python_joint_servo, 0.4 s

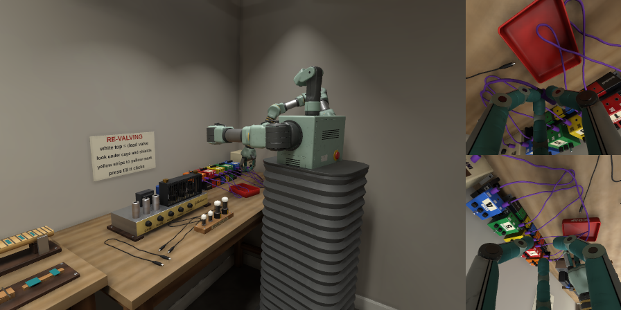R joints 138 44 -142 107 -70 52 65, 526 -226 275, 27 32 -91, -76 64 0, 33, tips 0 -24 147, 21 12 146, -21 12 147. L joints 87 6 -91 100 -141 110 149, 477 -54 131, 22 0 -97, -1 100 0, 7, tips 0 12 145, 7 -9 143, -4 -9 143. Torso joints 421. Base. Camera -546 994 482, 72 -67 -17, -68 -74 1
right.servo_j([2.417, 0.764, -2.486, 1.863, -1.214, 0.905, 1.141])
right.gripper.move(0.033)
right.move_thumb(0.000, -0.024, 0.147)
right.move_index(0.021, 0.012, 0.146)
right.move_middle(-0.021, 0.012, 0.147)
left.servo_j([1.526, 0.108, -1.588, 1.740, -2.466, 1.914, 2.602])
left.gripper.move(0.007)
left.move_thumb(0.000, 0.012, 0.145)
left.move_index(0.007, -0.009, 0.143)
left.move_middle(-0.004, -0.009, 0.143)
torso.move(0.421)
base.move(0.000, 0.000, 0.000)

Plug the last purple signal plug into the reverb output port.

right.servo_j([2.416, 0.763, -2.486, 1.861, -1.213, 0.905, 1.140])
right.move_middle(-0.022, 0.012, 0.147)
left.servo_j([1.526, 0.217, -1.587, 1.789, -2.473, 1.923, 2.624])
left.gripper.move(0.019)
left.move_thumb(0.000, -0.012, 0.130)
left.move_index(-0.017, 0.010, 0.122)
left.move_middle(0.018, 0.010, 0.122)
base.move(-0.009, -0.002, -0.069)
